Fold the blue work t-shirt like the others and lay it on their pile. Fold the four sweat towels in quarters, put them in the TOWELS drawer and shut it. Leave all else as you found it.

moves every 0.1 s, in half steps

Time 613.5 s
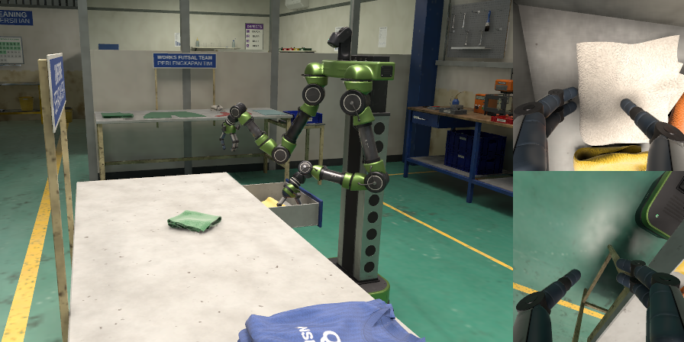C514 R461635947500600500578500437051t500466645i512533646m488533647e537638924 L543694827495600498405495468065t500543645i512462647m488460646e641643799

L510500502504500493500
L510500502503500495500t500502500m500501500
L510500502501500494500t500499500m500501500
L510500502501500494500t500496501
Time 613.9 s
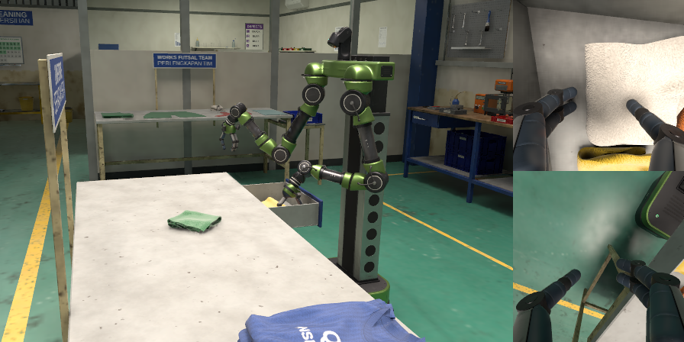C514 R461635947500600500578500437051t500466645i512533646m488533647e537638924 L544694828499600500405499468071t500549645i512462647m488461647e641643800

L510500502502500492500t500494501
L510500502t500492501
Lt500492500
L506502501501500496500t500493500
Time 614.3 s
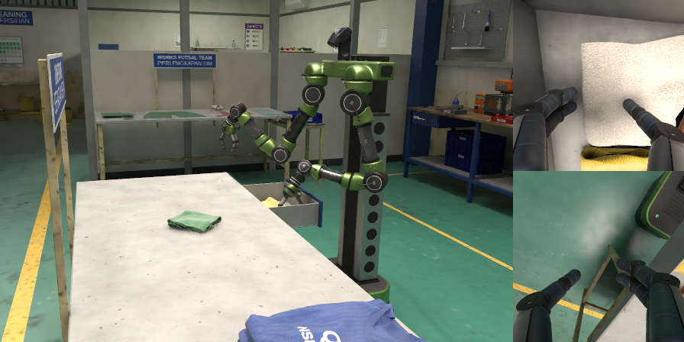C514 R461635947500600500578500437051t500466645i512533646m488533647e537638924 L546694828502600501405502468065t500543646i512462647m488462647e640643800

Lt500494500
Lt500495500
hold
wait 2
L502498499t500498500
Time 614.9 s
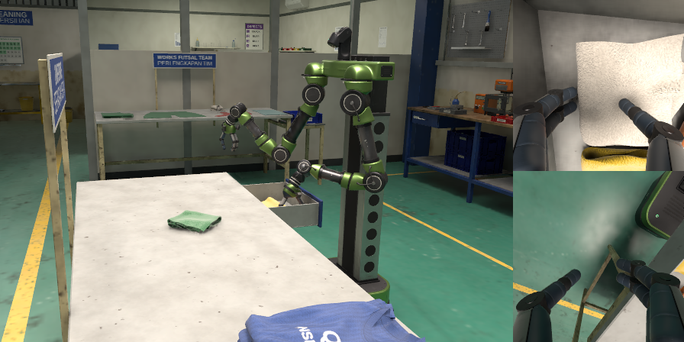C514 R461636947500600500578500437051t500466645i512533646m488533647e537638924 L546694828503600501405503468060t500538645i512462647m488462647e640643800

L504492499503500497500
L506486501503500495500
L506480501504500493500t500499500
L506474501502500490500
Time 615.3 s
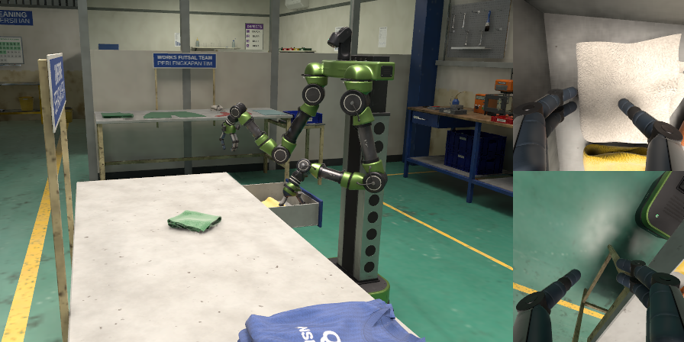C514 R461636947500600500578500437051t500466645i512533646m488533647e537638924 L546692829506600502406506468059t500537645i512462647m488462647e640643801

L504472501502500490500t500501500
L504470501502500490500t500502500
L502468500504500491500
L500466500503500495500
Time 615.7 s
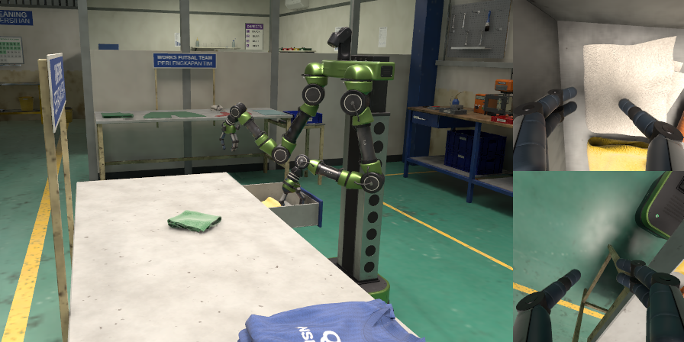C514 R461635947500600500578500437051t500466645i512533646m488533647e537638924 L547687829511599504406512468060t500538645i512462647m488462647e637644803

L500466500500500500500
L498466500499500504500
L496464499497500505500
L494462501497500505500
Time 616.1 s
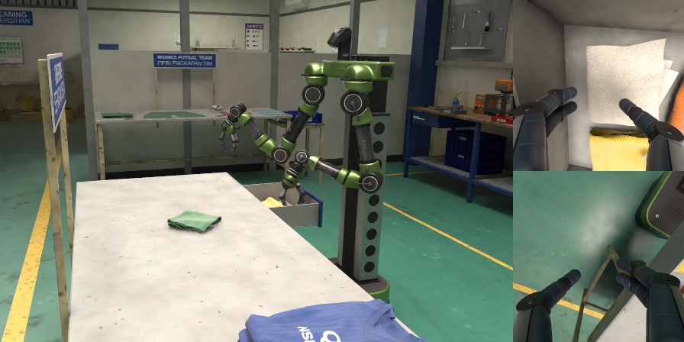C514 R461635947500600500578500437051t500466645i512533646m488533647e537638924 L546681829510599504406511468060t500539645i512462647m488462647e636645803

L491460502497500505500
L489460502499500506500
L487458501499500506500
L485456501499500506500
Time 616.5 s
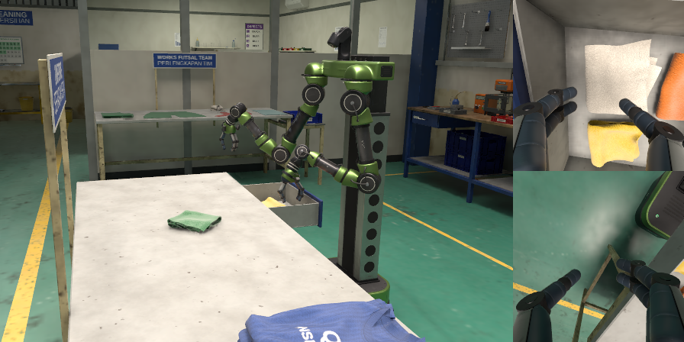C514 R461636947500600500578500437051t500466645i512533646m488533647e537638924 L544674829507600502406508468060t500539645i512462647m488462647e633645804

L483456502499500506500
L484462500499500506500
L488470499
L494482501
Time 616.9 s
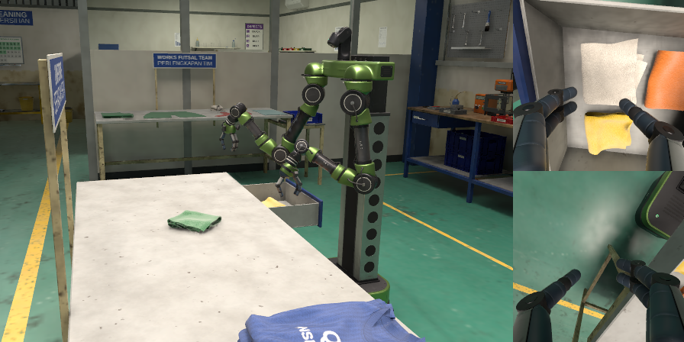C514 R461636947500600500578500437051t500466645i512533646m488533647e537638924 L541668829504600502405504468060t500539645i512462647m488462647e629646805

L498492500500500502500
hold
hold
hold
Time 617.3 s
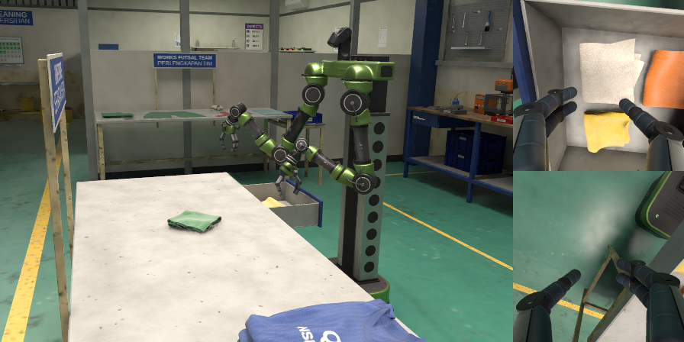C514 R461635947500600500578500437051t500466645i512533646m488533647e537638924 L541667829503600501405503468060t500539645i512462647m488462647e629646805

R503500495502498500500t500508500i500492500m500492500 L500490498500498500500t500498500i500502500m500502500
R507500489t500512500i500488500m500488500 L499482496t500493499i500505499m500505499
R508500483500496500500t500512500i500488500m500488500 L496472493500496502500t500497500i500502500m500502500
R511500480500494500500t500512500i500488500m500488500 L494468490500494502500t500501500
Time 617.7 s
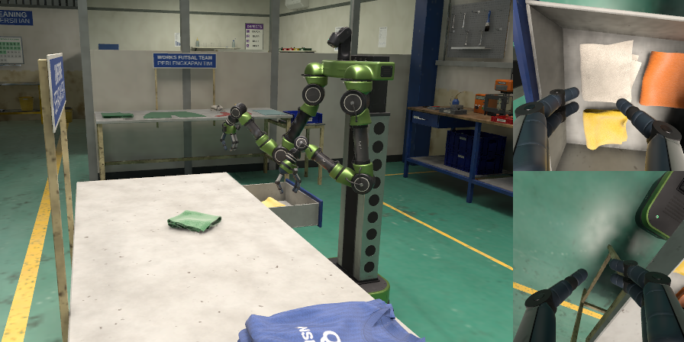C514 R461636945500600500579500438029t500477645i512523646m488522647e537638923 L540664828503600501406503466053t500535645i512464646m488464646e627647806

R512502476500492500500t500503500i500498500m500498500 L493464488500492502500
R515504473500492500500t500511496i500492497m500491497 L491460486498492501500t500502500
R515504471500492500500t500502500i500498500m500499500 L488456483498492501500
R518504467500492500500t500509497i500492498m500492498 L486454480500492502500
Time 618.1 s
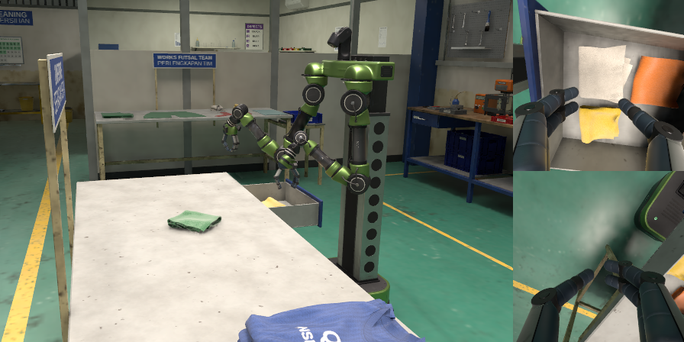C514 R463637941500600500581500442015t500485644i512516645m488516646e540640922 L538657826502600501408502462057t500537645i512464647m488464647e623647808

R519504461500490500500t500498502i500501501m500500501 L483454475500490502500
R522506458500488500500t500502500i500498500m500497500 L480454471500490502500
R526506453500486500500t500510497i500493498m500492498 L475456465498488501500
R529508449500484500500t500501500i500500501m500499500 L472458461498486501500
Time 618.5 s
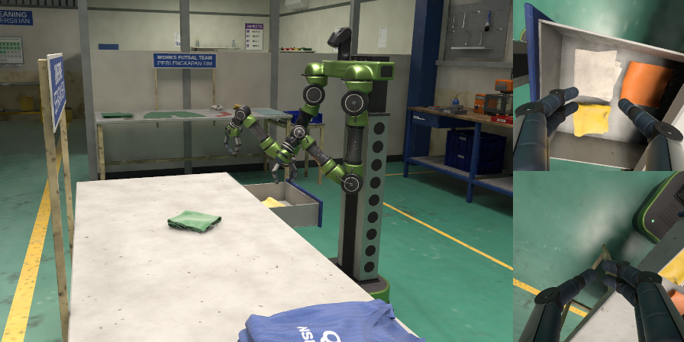C514 R467638933500600500585501448004t500491643i512512645m488511645e544641919 L534649821501600500410501456057t500537645i512464647m488464647e615648811

R532508444500482500500t500505498i500496499m500495499 L466460453500484502500
R535510438498478500500t500492503i500504502m500505502 L460460443500484502500
R539510433498476500500 L452462433500484500500
R541512432500474500500 L448466426498482500500
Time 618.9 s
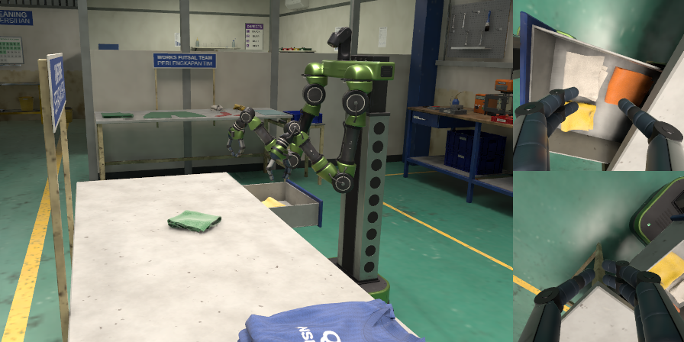C514 R473640923500600500591500460012t500485645i512514646m488513646e550644916 L527642811500600501415501447057t500537645i512464647m488464647e604647813

R541512430500474500500 L443468421498482500500
R543514430500474500500 L442470416498482501500
R545514431498474500500 L440472414500482502500
R547514431498474500500 L441474412500484502500
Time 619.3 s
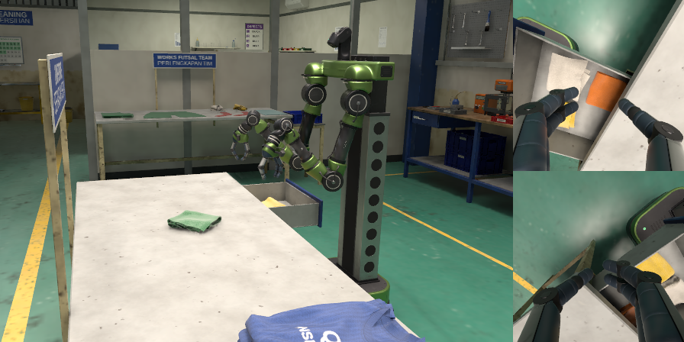C514 R480642910499600500597501474014t500484645i512515646m488515647e558646914 L516638797500600501421500438057t500537645i512464647m488464647e590645811

R547516433498474500500 L441476412500484500500
R546518435500476500500 L443478412498482500500
R545520439500476500500 L444480415498482501500
R547520441500476502500 L446482415498484501500
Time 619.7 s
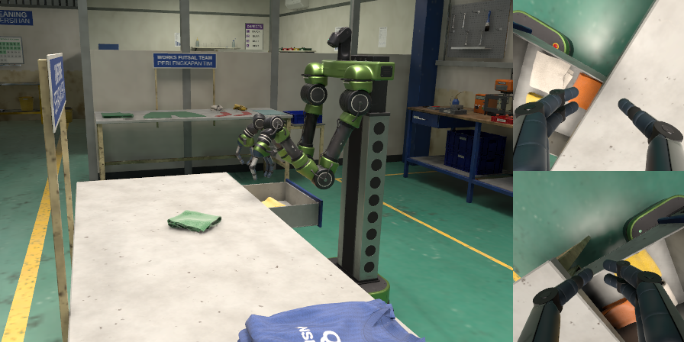C514 R487646899499600501599501489014t500484645i512515646m488515647e567647913 L506634782500600500428501431057t500537645i512464647m488464647e578641805

R551524442499476506500 L448484416500486502500
R553526443498476508500 L449486414500486502500
R557530444498476508500 L449486414500486502500
R556532446496476507500 L451488412498486501500
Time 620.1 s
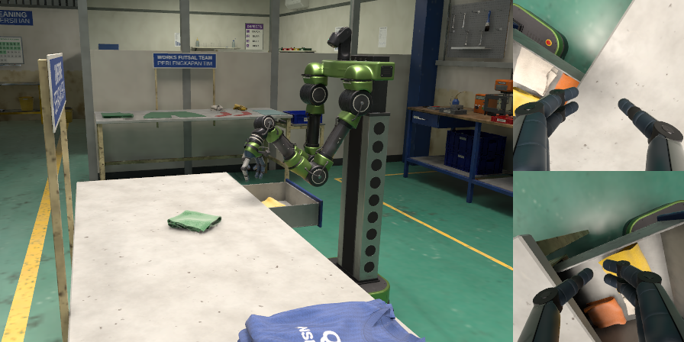C514 R496650889495600500600505503014t500484645i512515646m488515647e578648916 L496632767500600501434501425057t500537645i512464647m488464647e569636799

R558536448496476507500 L451488414498486501500
R555538449498476508500 L451488414498486501500
R554538453499476506500 L451488414500486502500
R551538459499476506500 L450490416500486502500
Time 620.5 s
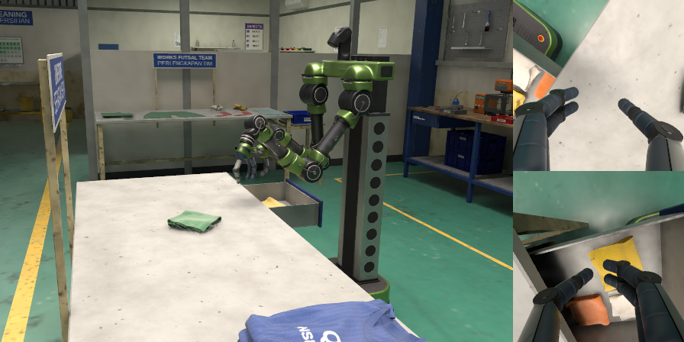C514 R505657880491600498598509518014t500484645i512515646m488515647e590647923 L487630752500600500441500420057t500537645i512464647m488464647e561629791

R546538464498476508500 L451490420500484502500
R540540469498476508500 L452492425498486501500
R533540473497480505500 L453492429498486501500
R528540478497484505500 L455492432495488503500
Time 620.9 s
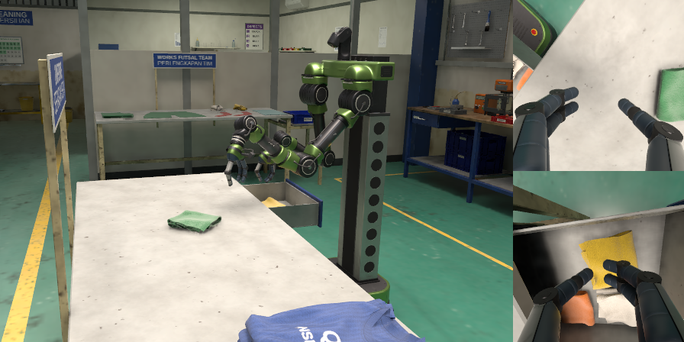C514 R512664875487599496594513530014t500484645i512515646m488515647e597645931 L479629738500600500448500415057t500537645i512464647m488464647e554622785

R523540481497488503500 L456492436493488504500
R520540484497490503500 L457494440490488506500
R518538486498490501500 L458494443490488506500
R517538490500492502500 L460496445491490504500
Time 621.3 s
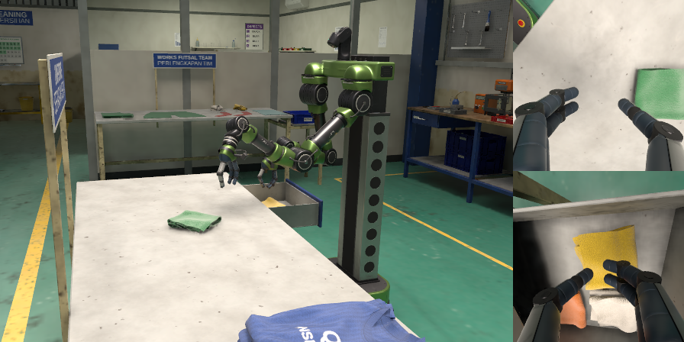C514 R515671872486599494592515536014t500484645i512515646m488515647e600643936 L471629728498600496454495411057t500537645i512464647m488464647e549615780

R515536489500494502500 L462494452491490504500
R514534491500494502500 L465496457491492504500
R512532493498494501500 L470496462493492504500
R510530494498494501500 L473496465493492504500
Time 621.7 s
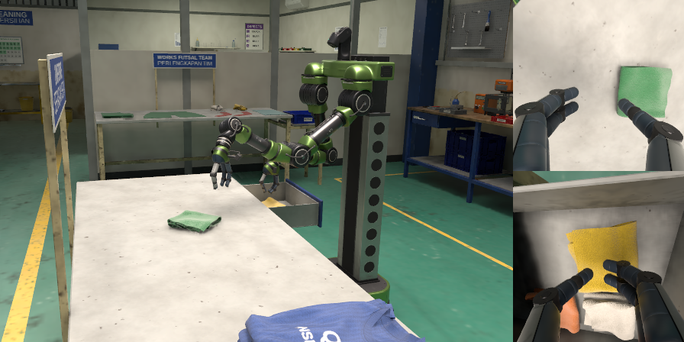C514 R517677870485599494591516539014t500484645i512515646m488515647e602642939 L465628720497600491459490409057t500537645i512464647m488464647e545609777

R507526498 L474496469493492504500
R507524498500496502500 L477496474493494504500
R504522499500496502500 L479496476
R502520499500496502500 L482498479495496503500
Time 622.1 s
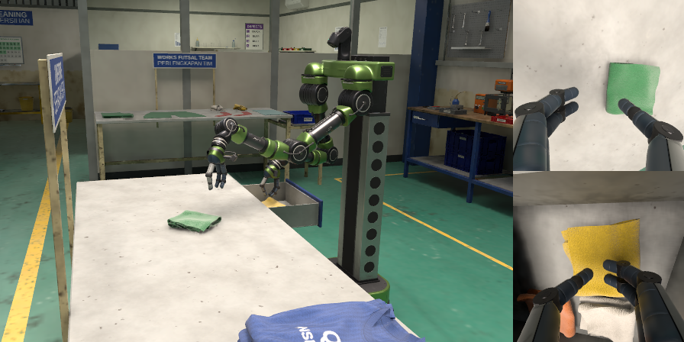C514 R518681869485599493589517542014t500484645i512515646m488515647e603641941 L460628715495599488462487409057t500537645i512464647m488464647e542604775

R502518500 L486498482495496503500
R502514500500496500500 L489498487495496503500
L494498492
R502504500
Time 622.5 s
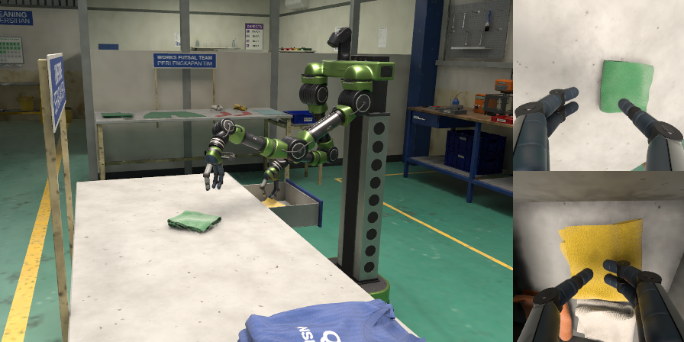C514 R518684869485599493589517543014t500484645i512515646m488515647e603641941 L458628712494599485464484408057t500537645i512464647m488464647e541602775

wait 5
R500500502
hold
hold
hold
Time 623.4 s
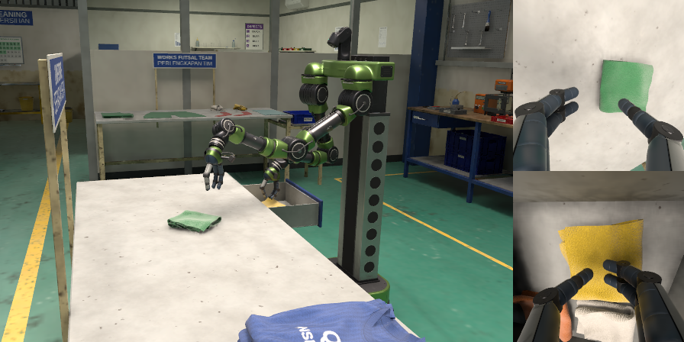C514 R518684869485599493589517543014t500484645i512515646m488515647e603641941 L458628712494599485464484408057t500537645i512464647m488464647e541602775

R502510500
R502522500
R502534500
R502538500
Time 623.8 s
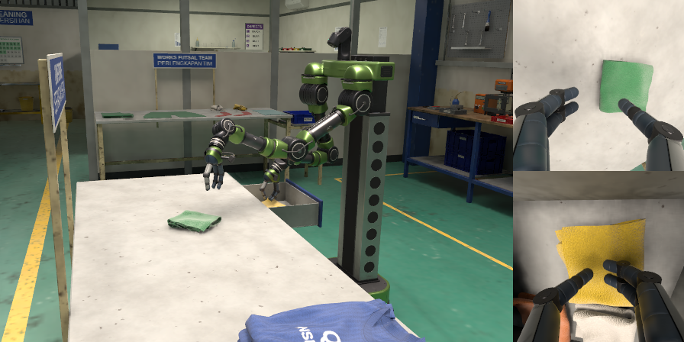C514 R518687869485599493588517543014t500484645i512515646m488515647e604641941 L458628712494599485464484408057t500537645i512464647m488464647e541602775

R501538502
R501532502
R501522502
hold
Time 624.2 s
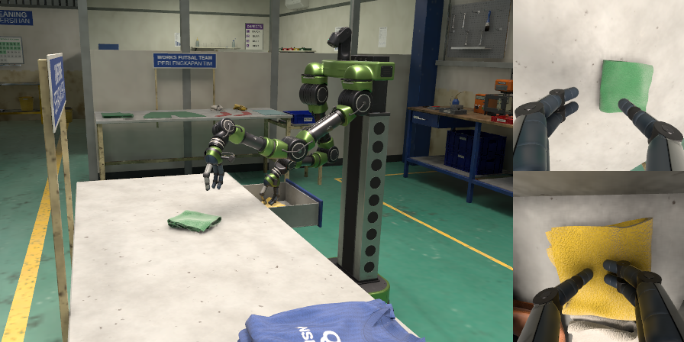C514 R518693870485599493589517543014t500484645i512515646m488515647e604640942 L458628712494599485464484408057t500537645i512464647m488464647e541602775

hold
hold
R500502500
R500504500m500501500
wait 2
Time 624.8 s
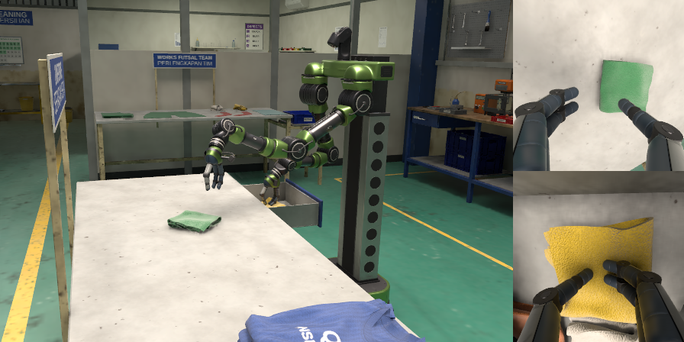C514 R518693870485599493589517543014t500484645i512515647m488515646e604640941 L458628712494599485464484408057t500537645i512464647m488464647e541602775

Ri500501501
hold
Rm500502501
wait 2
R494502499497502503500
R484502496496502507500m500502501
R475502492495502511500
R469500491495502513500
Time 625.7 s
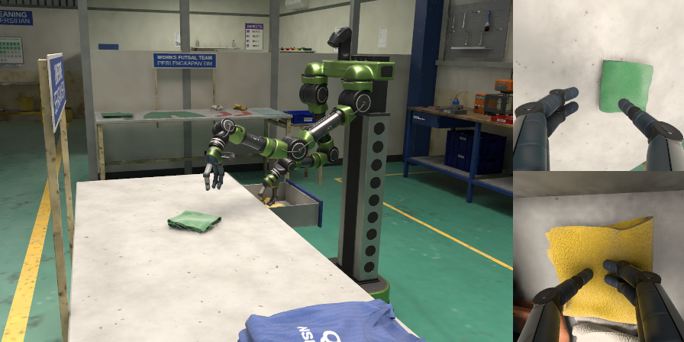C514 R515693869481598491588521542014t500484645i512515647m488515646e604641941 L458628712494599485464484408057t500537645i512464647m488464647e541602775

R466500488492504515500
R463500489492504515500
R464500487492504515500
R465502490494504515500
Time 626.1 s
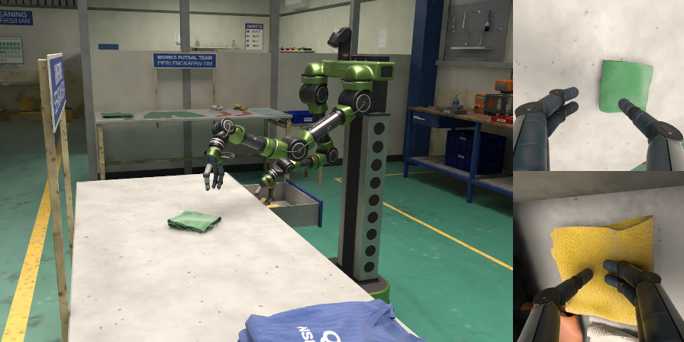C514 R508693866473595488587530539014t500484645i512515647m488515647e603641939 L458628712494599485464484408057t500537645i512464647m488464647e541602775

R465502490494504515500m500501501
R465500490494502515500i500501500
R467500490493502513500
R471500491495502511500
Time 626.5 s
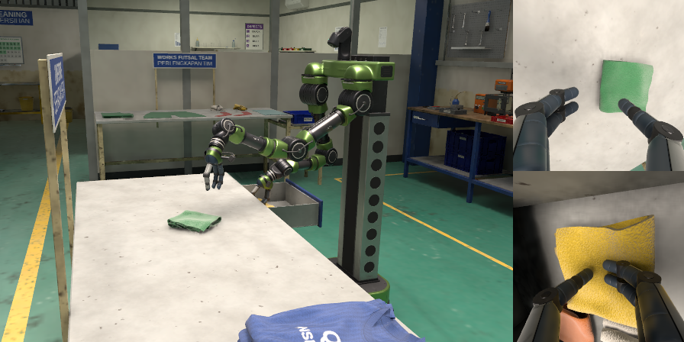C514 R502693865465592485585538537014t500484645i512515646m488515647e601642937 L458628712494599485464484408057t500537645i512464647m488464647e541602775

R483502494496502507500i500502501
R492502498
hold
hold
R492502498499500504500
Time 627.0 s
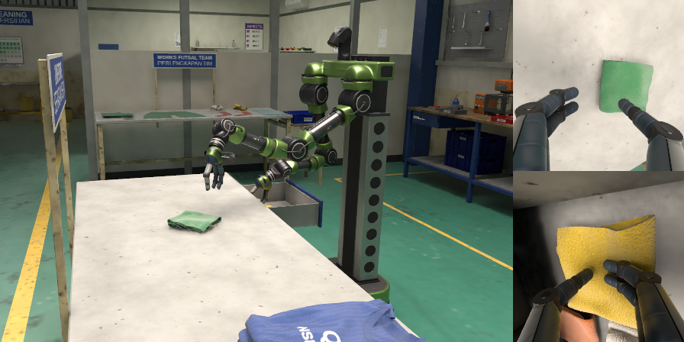C514 R501693864463592484584540536014t500484645i512515647m488515647e601643937 L458628712494599485464484408057t500537645i512464647m488464647e541602775

R482502496499502506500
R473502492496502507500
R467502490496502507500
R463502489496502509500
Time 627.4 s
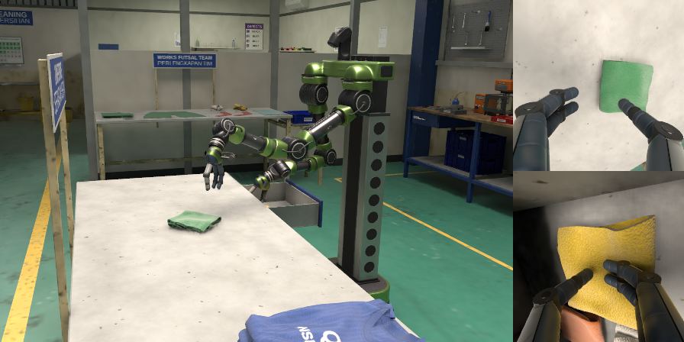C514 R497693863460590483583544534014t500484645i512515647m488515647e599643935 L458628712494599485464484408057t500537645i512464647m488464647e541602775

R462500489495504511500
R462502489495504511500
R462502489495504511500m500502500
R462502489498502510500
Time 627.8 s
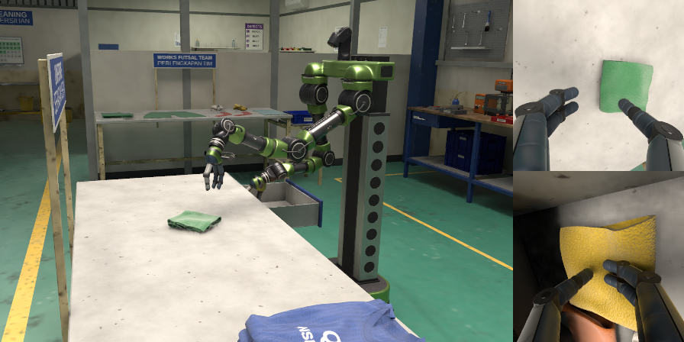C514 R490692861454587482581549532014t500484645i512515647m488515647e596645932 L458628712494599485464484408057t500537645i512464647m488464647e541602775

R462500487498502510500
R462502489496502509500
R462502489495504511500
R465502490496504509500
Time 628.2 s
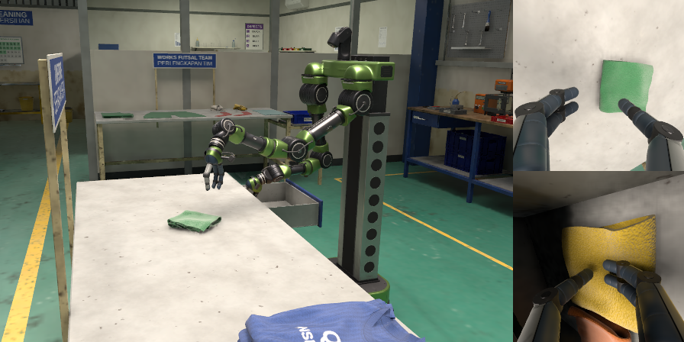C514 R484692859449584481579554530014t500484645i512515647m488515646e593646928 L458628712494599485464484408057t500537645i512464647m488464647e541602775

R471500491498502508500
Rm500502501
R490502500499500504500
R498502501
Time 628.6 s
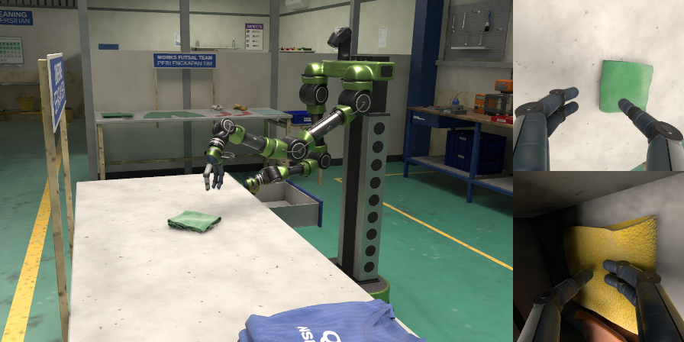C514 R480692857447582481577557528014t500484645i512515647m488515646e591646927 L458628712494599485464484408057t500537645i512464647m488464647e541602775

hold
hold
Ri500503500m500502501
R501498502
R505490503
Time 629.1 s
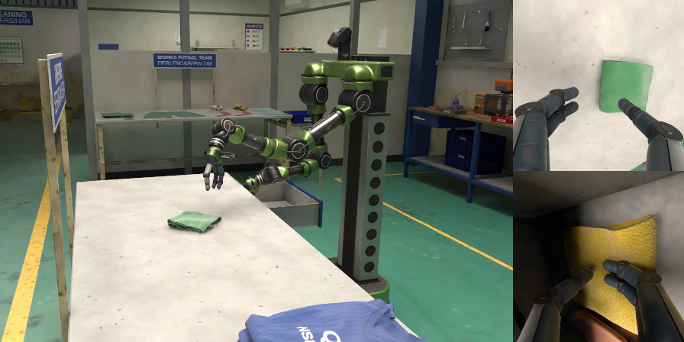C514 R480692857446582481577557528014t500484645i512515646m488515647e591646927 L458628712494599485464484408057t500537645i512464647m488464647e541602775

R511480505
R519472507500502498500i500502501
R530466505501502494500
R540462503502502490500i500499500m500499500
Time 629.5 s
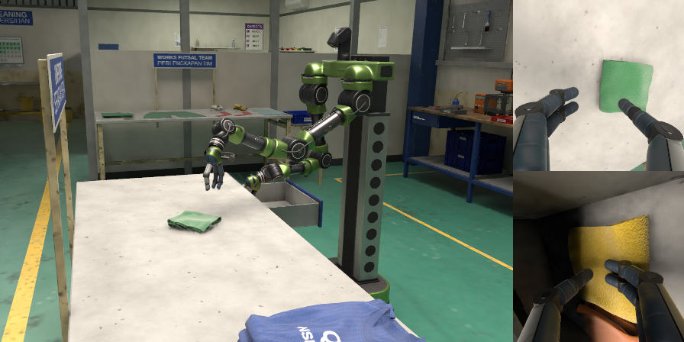C514 R483688858447583481578556528016t500484645i512517647m488516647e593646928 L458628712494599485464484408057t500537645i512464647m488464647e541602775

R551464500505502487500i500498500
R561468496506502485500
R564476489506502485500
R564482482506502485500
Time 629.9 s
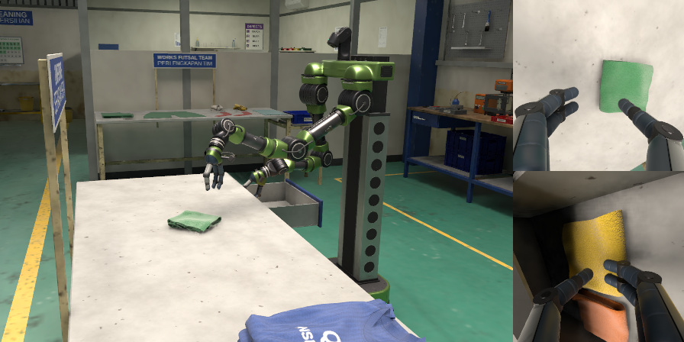C514 R492683857454587484582549529015t500484645i512515647m488515647e594645932 L458628712494599485464484408057t500537645i512464647m488464647e541602775

R564488474506500483500
R563490468504500482500
R565494460504500482500
R566494456504500484500
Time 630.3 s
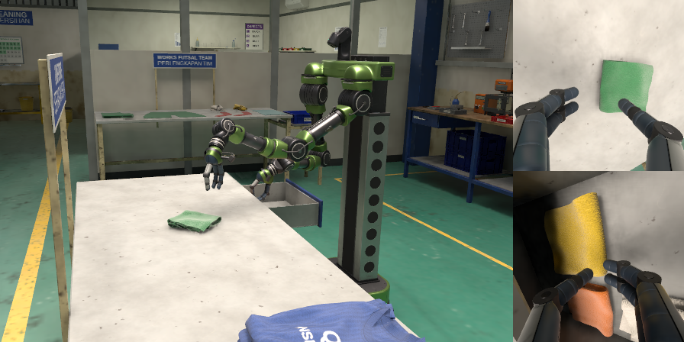C514 R503681852462592487587540529014t500484645i512515647m488515647e591645934 L458628712494599485464484408057t500537645i512464647m488464647e541602775

R565494452506500485500
R561496451506500485500
R560498448506500483500
R557498450506500485500
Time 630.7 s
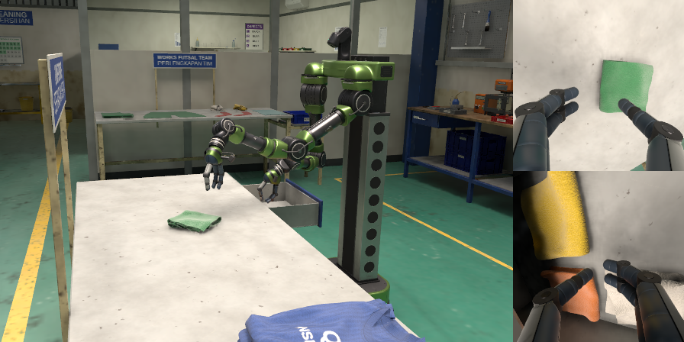C514 R514681844470595490590531530014t500484645i512515647m488515647e585646931 L458628712494599485464484408057t500537645i512464647m488464647e541602775

R555500449503500486500
R553504449503500488500
R551506450503500488500
R547508451502498490500
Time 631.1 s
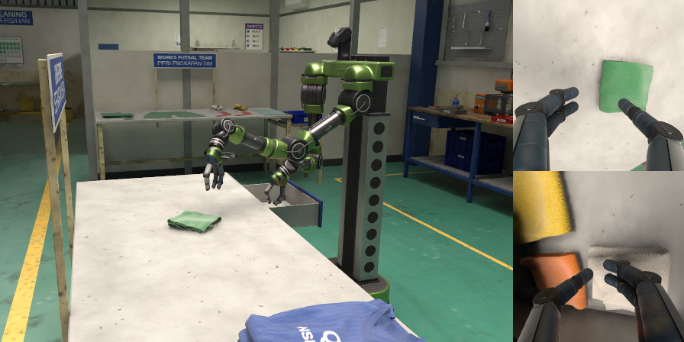C514 R523681835477597493592524531014t500484645i512515647m488515647e581647924 L458628712494599485464484408057t500537645i512464647m488464647e541602775

R542508454502498490500
R536510459502500492500
R529510466502500492500
R523508473
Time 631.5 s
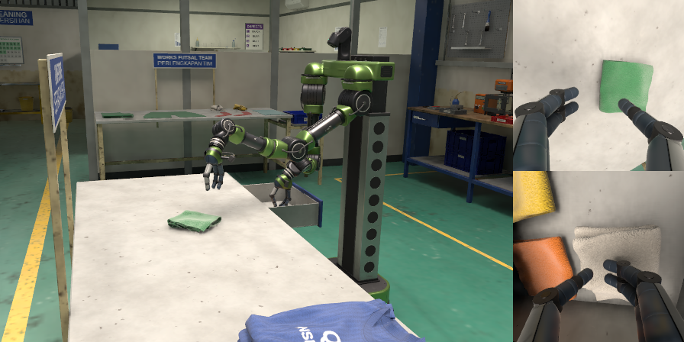C514 R530683827482598494593519532014t500484645i512515647m488515647e578648918 L458628712494599485464484408057t500537645i512464647m488464647e541602775

R517506481501500496500
hold
hold
hold
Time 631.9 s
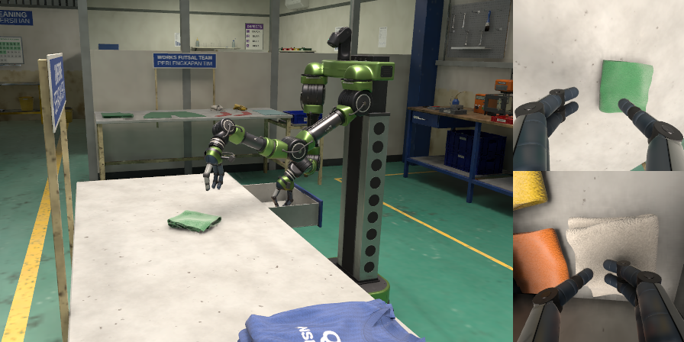C514 R532684825483598495593517532014t500484645i512515647m488515647e578648916 L458628712494599485464484408057t500537645i512464647m488464647e541602775

hold
R500510502
R501522502
R501534504
R501540504
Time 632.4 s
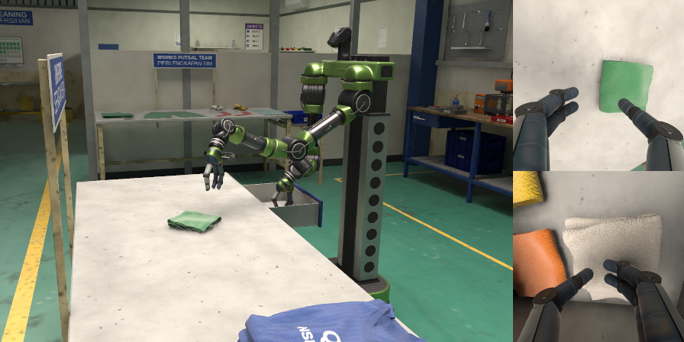C514 R532687825484598495593517532014t500484645i512515647m488515647e578648916 L458628712494599485464484408057t500537645i512464647m488464647e541602775

R499540504
R500534502
R500522502
hold
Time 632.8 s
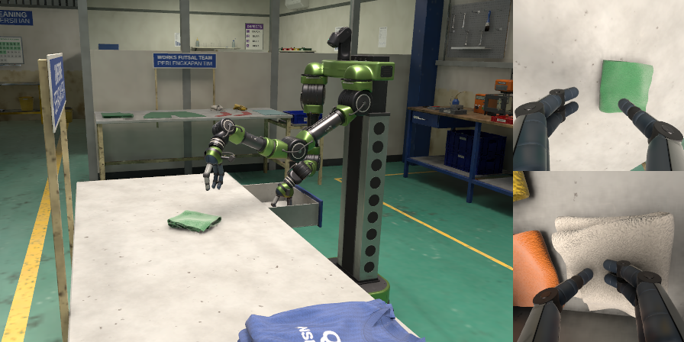C514 R532693825484598495593517532014t500484645i512515647m488515647e578648917 L458628712494599485464484408057t500537645i512464647m488464647e541602775

hold
R501504502
hold
Rm500501500
hold
R499502506m500501500
R497502512
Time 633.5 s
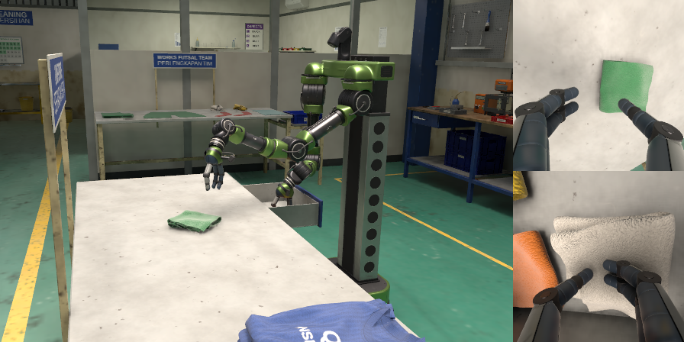C514 R532693825484598494593517532014t500484645i512515646m488514646e578648917 L458628712494599485464484408057t500537645i512464647m488464647e541602775

R495502519
R494502527500498500500
R491502537
R488502542500496500500
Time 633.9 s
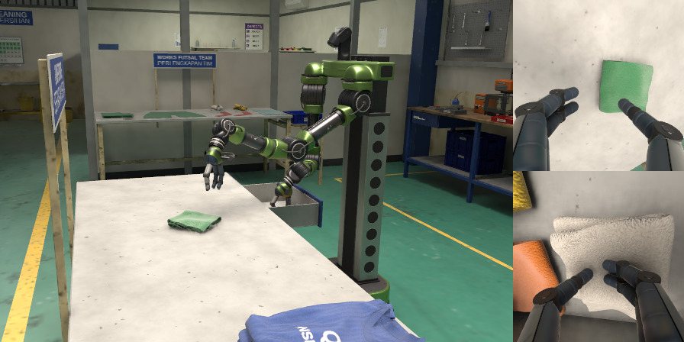C514 R530693829484599494593517533014t500484645i512514646m488514646e579648921 L458628712494599485464484408057t500537645i512464647m488464647e541602775

R486504548m500502500
R486502550502496500500m500502501
R486502552i500502500m500503501
R486502552
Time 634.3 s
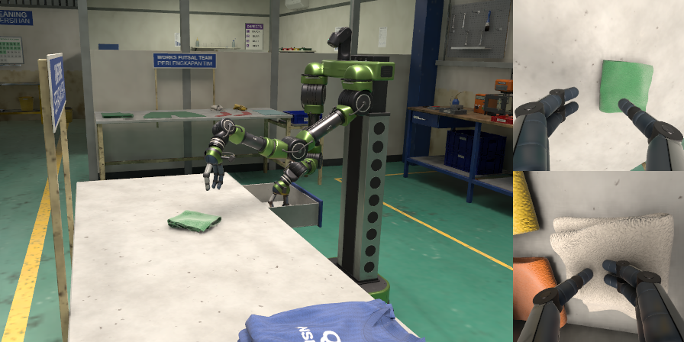C514 R528693837484599494592517534014t500484645i512514646m488514646e581647927 L458628712494599485464484408057t500537645i512464647m488464647e541602775

R486504552500498500500i500502501
R486502552500496502500
R486502552
R486502552500496500500t500501500i500502501
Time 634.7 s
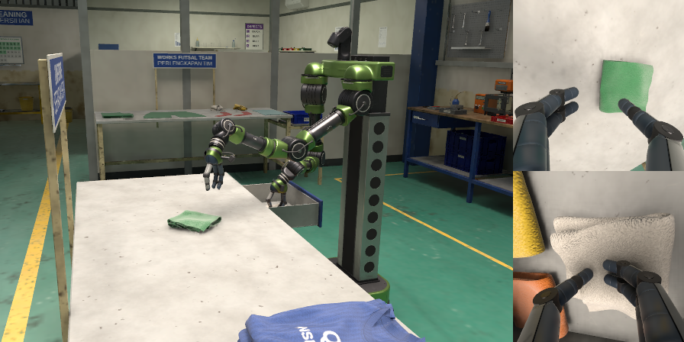C514 R525693846484598493592517536014t500484645i512515646m488515646e585646934 L458628712494599485464484408057t500537645i512464647m488464647e541602775

R486502550m500503502
R486502552500496500500
R486502552
R486502552501496502500
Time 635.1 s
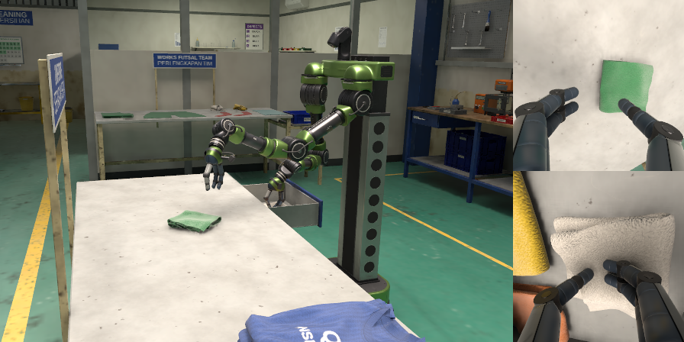C514 R522693854484599493591517538014t500485645i512515647m488515647e590644938 L458628712494599485464484408057t500537645i512464647m488464647e541602775

R486504552
R486504552502496500500t500499500
R486504552
R486502550500496500500i500502501
